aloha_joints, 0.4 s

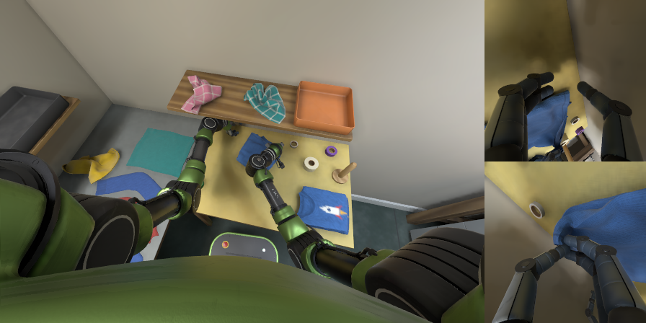R joints -33 3 86 -77 -71 -73, 591 -95 87, 62 -19 -76, -46 69 -55, 0, tips 0 -1 141, 12 6 145, -12 4 143. L joints 1 19 65 66 -37 115, 715 114 65, 37 -37 -85, 77 -40 51, 36, tips 0 27 146, 12 -26 147, -12 -25 147. Torso joints 670. Base. Camera 97 9 876, 45 6 -89, 13 -99 0
[0.009, 0.334, 1.140, 1.146, -0.645, 2.006, 0.28, 0.000, 0.027, 0.146, 0.012, -0.026, 0.147, -0.012, -0.025, 0.147, -0.572, 0.058, 1.502, -1.336, -1.231, -1.280, 0.00, 0.000, -0.001, 0.141, 0.012, 0.006, 0.145, -0.012, 0.004, 0.143, 0.670, 0.000, 0.000, 0.000]

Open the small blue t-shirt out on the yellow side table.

[0.009, 0.334, 1.141, 1.146, -0.645, 2.006, 0.28, 0.000, 0.027, 0.146, 0.012, -0.026, 0.147, -0.012, -0.026, 0.147, -0.598, 0.028, 1.592, -1.313, -1.240, -1.348, 0.00, 0.000, 0.010, 0.134, 0.012, -0.007, 0.138, -0.012, -0.006, 0.139, 0.670, 0.000, 0.000, 0.000]
